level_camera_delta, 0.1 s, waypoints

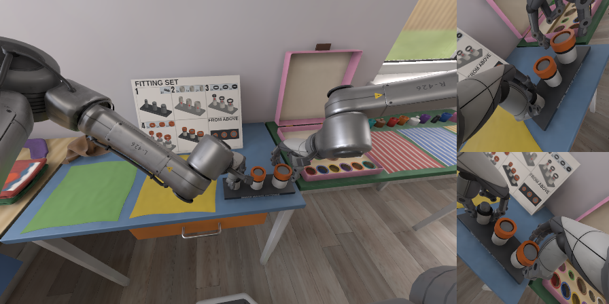R 180 409 367, 0 100 0, -37 0 93, 64, tips 12 10 133, 27 90 135, 8 90 136, -11 45 64. L 22 449 350, 0 100 0, -40 0 -92, 22, tips 15 -30 134, 26 -69 135, 7 -69 135, -11 -47 60. Base. Head -8 42. Camera 1250, 0 67 74, 100 0 0

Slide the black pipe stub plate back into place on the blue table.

R500500500500500500497t500502501i499500500m499499500r501499505 L500500500500500500485t503466486i497519493m499515494r500500500 B500500500 E501500
